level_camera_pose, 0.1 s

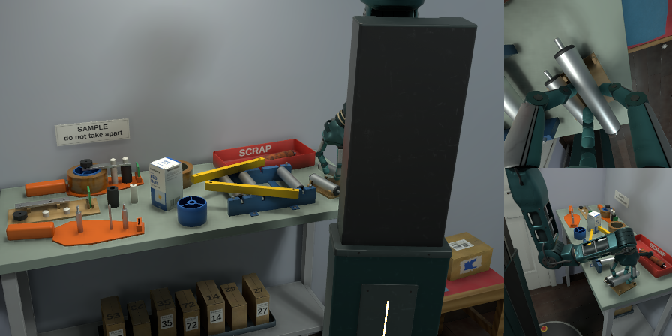R 256 688 1607, -2 100 1, 88 2 -47, 39, tips 0 -28 155, 25 14 156, -23 14 154. Base. Camera 743, 0 39 92, 100 -1 0
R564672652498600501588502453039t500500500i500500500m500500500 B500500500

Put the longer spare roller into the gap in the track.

R555664649494600501585506448024t500505498i486492495m503500499
